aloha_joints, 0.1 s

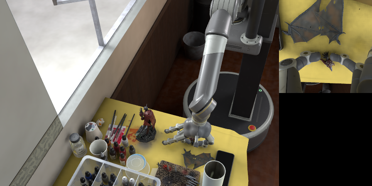R joints -91 58 2 67 -25 64 70, 61 698 6, 8 1 -100, 99 15 8, 23, tips 0 -25 158, 30 123 159, 0 22 160, -30 125 157. Torso joints 665. Camera -105 1470 1253, 30 -59 -75, -92 -37 -8
[-1.583, 1.011, 0.035, 1.164, -0.445, 1.125, 1.227, 0.15, 0.000, -0.025, 0.158, 0.030, 0.123, 0.159, 0.000, 0.022, 0.160, -0.030, 0.125, 0.157, 0.665]

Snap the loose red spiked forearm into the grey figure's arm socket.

[-1.584, 1.013, 0.035, 1.162, -0.446, 1.126, 1.227, 0.11, 0.000, -0.022, 0.158, 0.030, 0.125, 0.156, 0.000, 0.017, 0.160, -0.030, 0.124, 0.157, 0.665]
